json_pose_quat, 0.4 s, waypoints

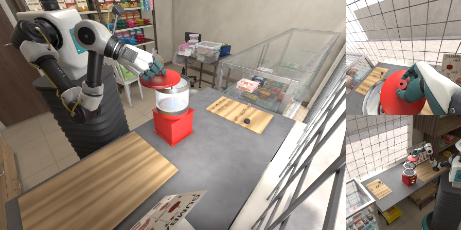R 521 -228 374, 39 60 -70, 84 -54 0, 17, tips 16 25 125, 15 68 126, 6 45 63, -10 43 56, -22 41 51. Base. Camera 664 -738 584, -15 78 -61, 99 17 -3
{"arm": {"position": [0.521, -0.228, 0.374], "rotation": [0.184, -0.810, -0.441, -0.340], "gripper": 0.017, "thumb": [0.016, 0.025, 0.125], "index": [0.015, 0.068, 0.126], "middle": [0.006, 0.045, 0.063], "ring": [-0.010, 0.043, 0.056], "little": [-0.022, 0.041, 0.051]}, "base": [0.000, 0.000, 0.000]}

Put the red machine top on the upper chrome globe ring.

{"arm": {"position": [0.549, -0.143, 0.373], "rotation": [0.252, -0.697, -0.604, -0.294], "gripper": 0.001, "thumb": [0.018, 0.043, 0.120], "index": [0.018, 0.049, 0.120], "little": [-0.021, 0.041, 0.051]}}
